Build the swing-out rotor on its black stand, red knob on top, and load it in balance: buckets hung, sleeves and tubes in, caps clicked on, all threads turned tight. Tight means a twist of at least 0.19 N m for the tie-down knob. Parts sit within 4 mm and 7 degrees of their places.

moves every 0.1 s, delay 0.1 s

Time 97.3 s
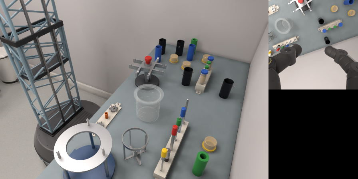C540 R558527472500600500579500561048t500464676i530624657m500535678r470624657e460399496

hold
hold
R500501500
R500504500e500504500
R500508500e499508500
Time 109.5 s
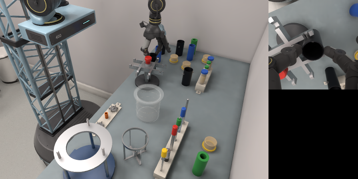C540 R528647501500600501576500564043t500465676i530594676m500531678r470601674e468479504

hold
R500500500t500507498m500489497r500505497
Rt500502499m500496499r500502499
Rt500499500m500501500r500501500
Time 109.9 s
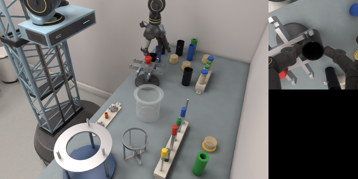C540 R528647501500600501576500564043t500465676i530594676m500531678r470602674e468479504

R500497500
R500487500t500499500m500501500
R502475498t500499500r500499501
R514471493500497500500t500497500i500507497m500504500r500505497
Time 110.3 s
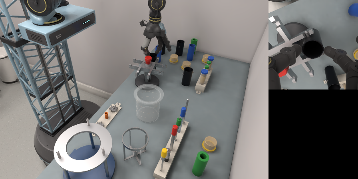C540 R528644501500600501576500564046t500464676i530594676m500533678r470602674e467478504

R528477487500494500500t500493500i500518490m500507500r500512492e499499495
R541491482500492500500t500495500i500520489m500507500r500517488e514510491
R546502480500491500500t500496500i500519488e524519487
R548507479500490500500i500514489r500507494e528525484
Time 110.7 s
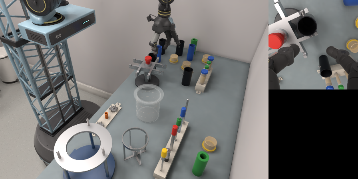C540 R540637496500600501570500571057t500459676i530612667m500539678r470614666e466476502

R549507478500489500500i500509492r500505495e527526484
R549506478500489499500i500506495r500506494
R548507479500490499500i500504497r500507494
R545511479500491499500
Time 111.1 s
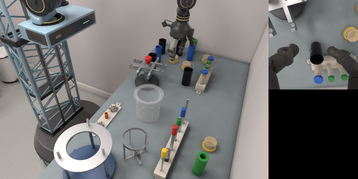C540 R560639487499600501559500581059t500458676i530624658m500540678r470621659e477487495

R540516482500491499500
R527521489
R513522495
R503514498
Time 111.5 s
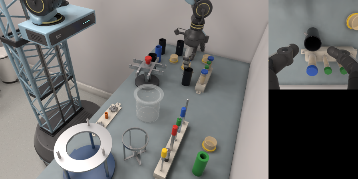C540 R574647481499600501551500586059t500458676i530625657m500540678r470625657e487500489

R500505499
hold
hold
hold
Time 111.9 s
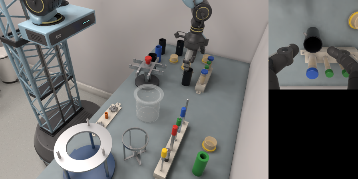C540 R575649480500600501551499586059t500458676i530625657m500540678r470625657e489502489

R500506500500496500500
R500512500500492500500
R500518500500493500500
R501519500t500501500m500499500
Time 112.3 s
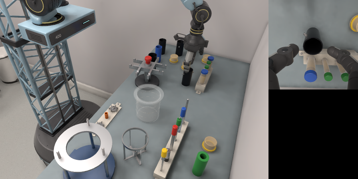C540 R575653480500600501544500590059t500458676i530625657m500540678r470625657e491505487

R500514500t500505500m500495500
R500506500
R500501500m500495500
Rt500504500m500495500
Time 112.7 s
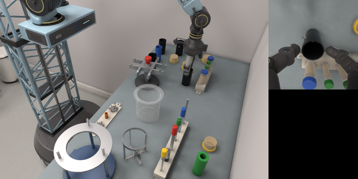C540 R575657480500600501544499590052t500461676i530625657m500536678r470625657e492507487

Rt500505500m500495500
Rm500495500
Rt500505500m500495500
Rt500501500m500498500
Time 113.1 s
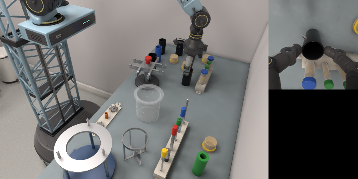C540 R575657480500600501544499590043t500465676i530625657m500532678r470625657e492507487

Rt500504499i500498502m500492498r500496503
Rt500508498i500494505m500487496r500493506
R499497500t500509498i500490508m500485496r500493506
R499484500t500511498m500485496r500492506
R500468500i500492506r500492506
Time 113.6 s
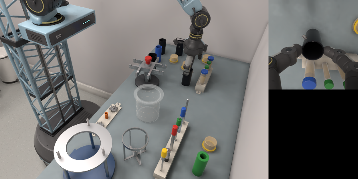C540 R575657480500600501544499590041t500465676i530617663m500530678r470618662e492507487

R499452500i500492505r500492506
R498444500i500492505r500492505
R497440500i500492505r500492505
R495441500500499500500i500492505r500492505e475471507
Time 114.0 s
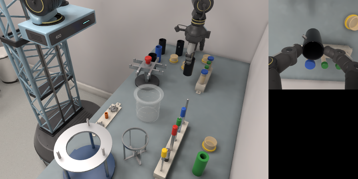C540 R574634480501600501544499590041t500466676i530607670m500530678r470607670e482494488

R492442501500494500500i500492505r500492505e473471506
R486445502500489501500i500493504r500492504
R471459503500485501500
R456476505500483501500
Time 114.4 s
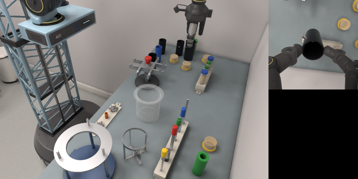C540 R570614481501600500534500594041t500466676i530600675m500530678r470599674e473485490

R445490507500481501500r500496501
R442497508501481501500
R441500507501481501500
R441500507501481501500
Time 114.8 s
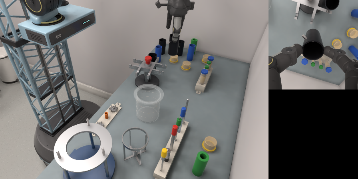C540 R548610484500600501508499600041t500466676i530598675m500530678r470594676e457473490

R441500509500481500500
R441500508500481501500
R441500508500481501500
R442501507501482501500
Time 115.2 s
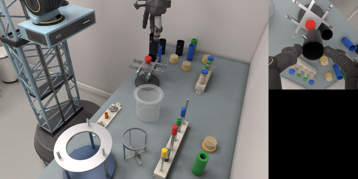C540 R524610487500600500480500598041t500466676i530598675m500530678r470594676e440464492

R447511507501484501500
R456522505500486501500
R474530503500491501500
R489529501
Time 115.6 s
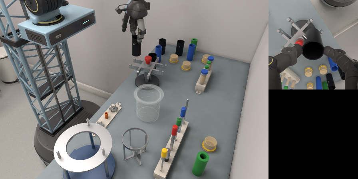C540 R504616490500600500459500591041t500466676i530598675m500530678r470594676e428459495

R498518500
hold
R499499501
hold
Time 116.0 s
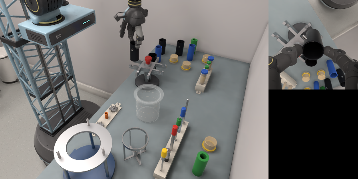C540 R503623490500600501458499591041t500466676i530598675m500530678r470594676e433461492

R500501500
R501507500500500501500
R500515500499500502500
R501521500499500502500
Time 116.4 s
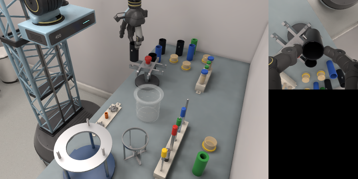C540 R502625490499600501458499591041t500466676i530598675m500530678r470594676e434461492

R501523500
R500529500e527513496
R499535500e532516497
R500532500
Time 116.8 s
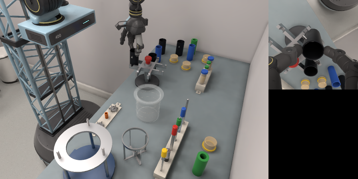C540 R503636490497600500458499591041t500466676i530598675m500530678r470594676e444466489

R500524500
R499516500
R499513501
R500507500
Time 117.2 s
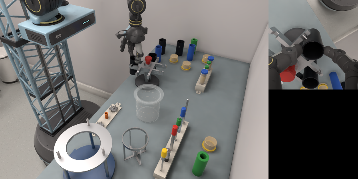C540 R503646490497600500458499591041t500466676i530598675m500530678r470594676e454471488

hold
hold
hold
R500500500t500507498i500499500m500489497
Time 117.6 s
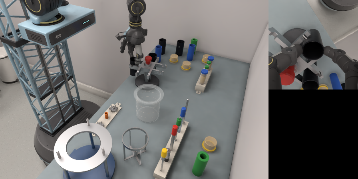C540 R503647490497600500458499591041t500466676i530598675m500530678r470594676e456472488

Rt500502499m500496499
Rt500499500i500501500m500501500
Ri500501500
Rt500499500m500501500
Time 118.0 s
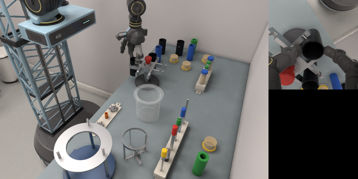C540 R502647490497600500458499591044t500465676i530598675m500532678r470594676e456472488

R500497501500501500500t500499500
R501485502500502500500t500497500i500503498m500503500r500504498
R504472506500505500500t500493500i500511494m500507500r500512494
R512468520500510500500t500493500i500518489m500508500r500516491
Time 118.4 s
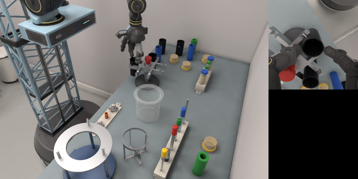C540 R503643491497600500460499592047t500463676i530600675m500534678r470596675e454471488

R522474536500515500500i500518487r500520488
R530485547500517500500i500512490
R532493550500518500500t500499500i500509492m500501500r500510494
R531498550500518499500r500507495
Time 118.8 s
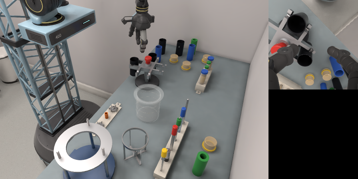C540 R512634506498600500480499598060t500457676i530615665m500541678r470616663e450467497

R531501550500518499500r500507495
R531503550500518499500i500507494e521511531
R532504550501518499500i500507494e522513532
R532505550501517499500r500501499
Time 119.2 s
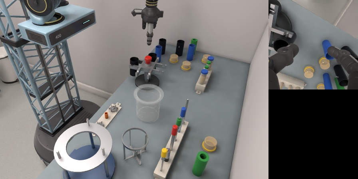C540 R525635526499600500507500600060t500457676i530619662m500541678r470624658e458471509

R531507550500517499500
R531509550500517499500
R531511549500518499500
R529516547500518499500
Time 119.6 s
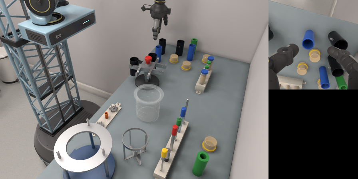C540 R539638547499600501532500595060t500457676i530624657m500541678r470624657e468478522

R527521543500517499500
R519524532500514499500
R512524519500510499500
R505515507500505499500
